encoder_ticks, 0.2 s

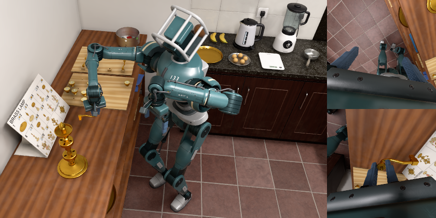R joints 97 37 -101 99 -88 98 -13, 452 -206 210, -9 -26 -96, 96 -28 -1, 21. L joints 148 47 -119 105 129 -97 50, 381 228 443, 0 0 -100, 0 -100 0, 110. Torso joints 424. Base. Camera 992 944 1407, -49 -54 -68, -76 64 4
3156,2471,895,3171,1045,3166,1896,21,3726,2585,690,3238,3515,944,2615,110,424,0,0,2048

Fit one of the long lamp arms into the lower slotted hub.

3139,2354,886,3046,998,3120,1690,0,3726,2585,690,3238,3516,944,2615,110,423,0,0,2048
